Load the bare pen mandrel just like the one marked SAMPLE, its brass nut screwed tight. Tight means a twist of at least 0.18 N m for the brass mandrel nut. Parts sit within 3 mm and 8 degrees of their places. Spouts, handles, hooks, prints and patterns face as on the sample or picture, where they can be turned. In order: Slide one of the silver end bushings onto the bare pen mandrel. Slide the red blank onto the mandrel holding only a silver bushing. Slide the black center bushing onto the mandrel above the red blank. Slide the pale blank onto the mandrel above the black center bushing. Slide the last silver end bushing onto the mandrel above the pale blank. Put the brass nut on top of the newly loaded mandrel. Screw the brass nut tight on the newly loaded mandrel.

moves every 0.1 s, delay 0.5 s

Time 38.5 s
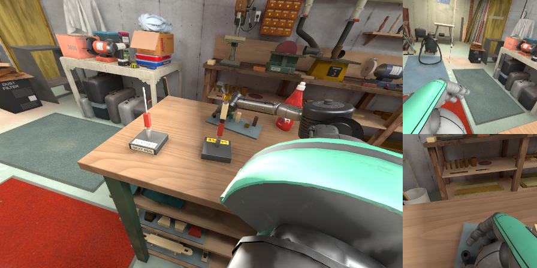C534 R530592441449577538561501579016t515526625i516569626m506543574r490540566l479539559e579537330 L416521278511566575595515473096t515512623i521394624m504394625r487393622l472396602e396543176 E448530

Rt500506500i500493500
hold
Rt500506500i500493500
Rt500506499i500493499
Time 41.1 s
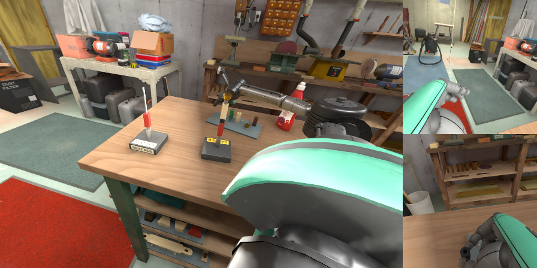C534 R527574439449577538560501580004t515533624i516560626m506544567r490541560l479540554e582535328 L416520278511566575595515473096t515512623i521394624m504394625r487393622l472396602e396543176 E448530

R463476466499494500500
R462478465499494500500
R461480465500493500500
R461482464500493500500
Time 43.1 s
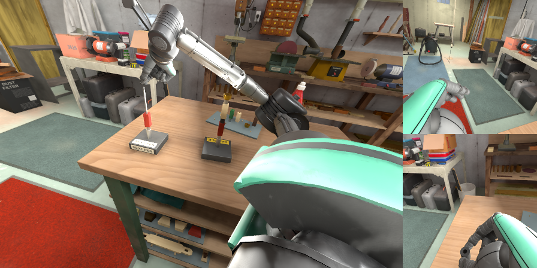C534 R458535375440578519531501595004t515533624i516560626m506544567r490541560l479540554e556538341 L416520278511566575595515473096t515512623i521394624m504394625r487393622l472396602e396542177 E448530

R500506500
R501506500
R500507500
R500506500
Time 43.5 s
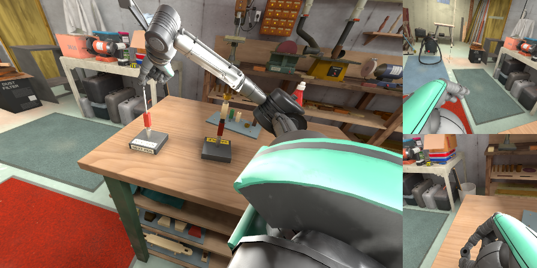C534 R458536374440578519531501595004t515533624i516560626m506544567r490541560l479540554e555538341 L416520278511566575595515473096t515512623i521394624m504394625r487393622l472396602e396543176 E448530

R500504500
hold
hold
hold
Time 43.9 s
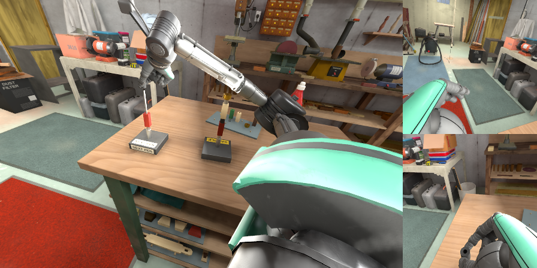C534 R458538374440578519531501595004t516533624i516560626m506544567r490541560l479540554e556538340 L416520278511566575595515473096t515512623i521394624m504394625r487393622l472396602e396543176 E448530

R500508500
R500518500
R501530500
R500536500
R500539499
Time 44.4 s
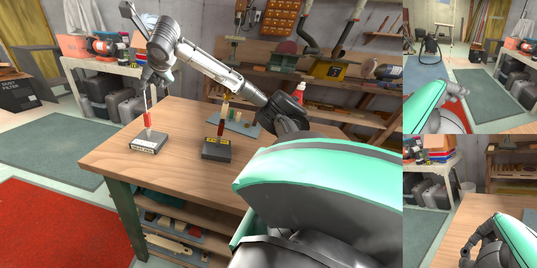C534 R458540374440578519531501595004t516533624i516560626m506544567r490541560l479540554e557539340 L416520278511566575595515473096t515512623i521394624m504394625r487393622l472396602e396543176 E448530

R500535499
R501526500
R500515500
R500507499
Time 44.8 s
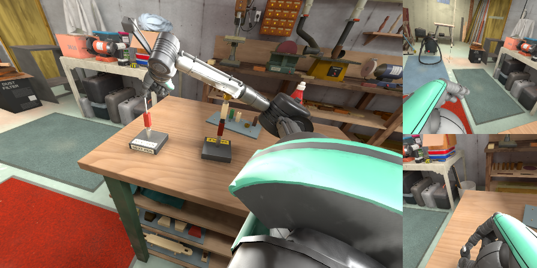C534 R458548374440578519531501595004t516533624i516560626m506544567r490541560l479540554e559540339 L416520278511566575595515473096t515512623i521394624m504394625r487393622l472396602e396543176 E448530

R500502499
hold
hold
Rt500503499i500496499
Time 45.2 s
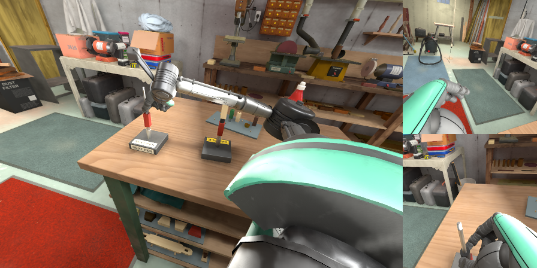C534 R458561374440577519531501595004t516533624i516560626m506544567r490541560l479540554e563542338 L416520278511566575595515473096t515512623i521394624m504394625r487393622l472396602e396543176 E448530

R501500500t499500500i500500501
R501499500t500499500i500501500
R502498499t500498500i500502500
R506494498t500498500i500502499
R510490497t500497500i500503500
R512485498t500493500i500507500m500500502r500500502l500500502
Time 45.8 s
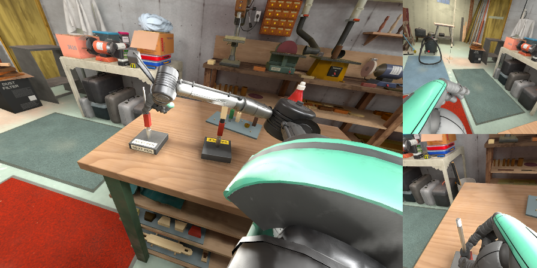C534 R458562374440577519531501595004t516533624i516560626m506544567r490541560l479540554e563542338 L416520278511566575595515473096t515512623i521394624m504394625r487393622l472396602e396543176 E448530

R512481499i499506500l500499504
R517476504t499496500m500500502
R524473509500501500500m500500502r500500502l501499503
R535473516500502500500m500500502r500500502
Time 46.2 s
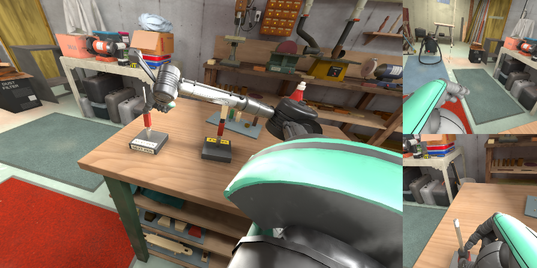C534 R459561373440578519531501595007t516530624i516562626m506544567r490541560l479540554e564542338 L416520278511566575595515473096t515512623i521394624m504394625r487393622l472396602e396543176 E448530

R543476522500502499500m500500502r500500502l500500502
R548481526500502499500m500500502r500500502l500500501
R549486528500503499500m500500502r500500502
R549491530499503499500m500500502e526492478
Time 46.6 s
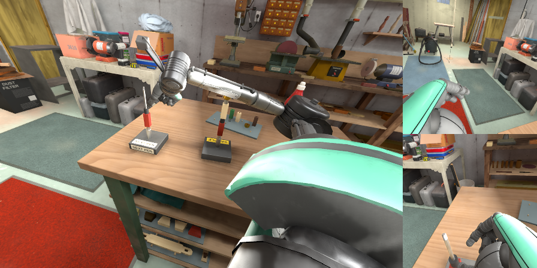C534 R465552374440577519531501595017t515524624i515569626m506544569r490541562l478539558e568539336 L416520278511566575595515473096t515512623i521394624m504394625r487393622l472396602e396543176 E448530

R548494530499503499500m500500502r500499501
R549496531500504499500m500500502r500499501
R549500530500504498500m500500502
R549502530500504499500
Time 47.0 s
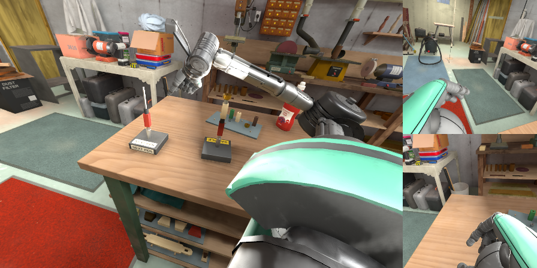C534 R483544383441578521534501594017t515524624i515569626m506544571r490541564l478539559e580534329 L416520278511566575595515473096t515512623i521394624m504394625r487393622l472396602e396543176 E448530

R548504531500504499500
R548507531500504499500
R548510531499504498500
R548513531499504498500e504502495
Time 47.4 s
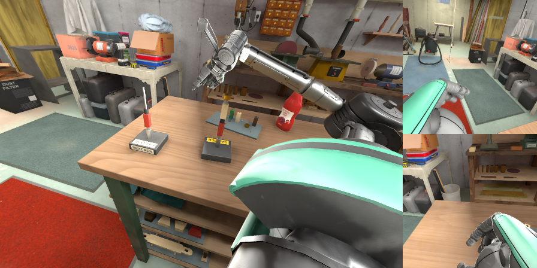C534 R503542396443579523538501592017t515524624i515569626m506543573r490540566l479539559e590531320 L416521278511566575595515473096t515512623i521394624m504394625r487393622l472396602e396543176 E448530

R546515530500504499500
R545518530500504499500
R545521529500504499500
R542526528500503499500
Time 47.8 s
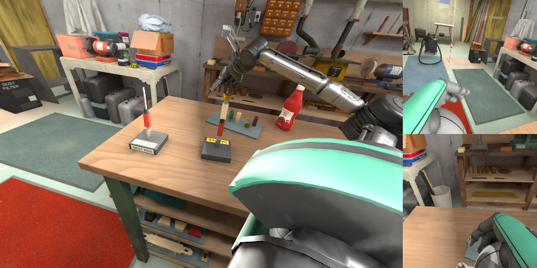C534 R522545408445580524543502590017t515524624i515569626m507543574r490540566l479539559e595529314 L416521278511566575595515473096t515512623i521394624m504394625r487393622l472396602e396543176 E448530

R540531526500503499500
R535537524500503498500
R530541520500503499500
R522542514500503499500
